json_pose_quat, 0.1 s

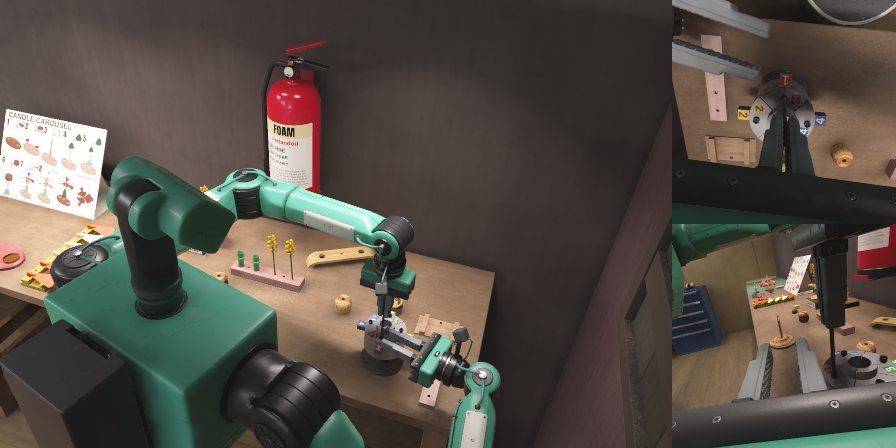R 438 -229 188, -2 100 0, 100 2 1, 24. L 495 -179 202, 1 0 -100, -15 99 0, 4. Base. Camera -334 -578 1085, 68 44 -58, 56 -83 3
{"right": {"position": [0.438, -0.229, 0.188], "rotation": [0.503, -0.495, -0.505, -0.498], "gripper": 0.024}, "left": {"position": [0.495, -0.179, 0.202], "rotation": [0.003, -0.077, 0.997, 0.000], "gripper": 0.004}, "base": [0.000, 0.000, 0.000]}

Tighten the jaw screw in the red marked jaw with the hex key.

{"left": {"position": [0.495, -0.180, 0.201], "rotation": [0.002, 0.167, 0.986, -0.001], "gripper": 0.000}}
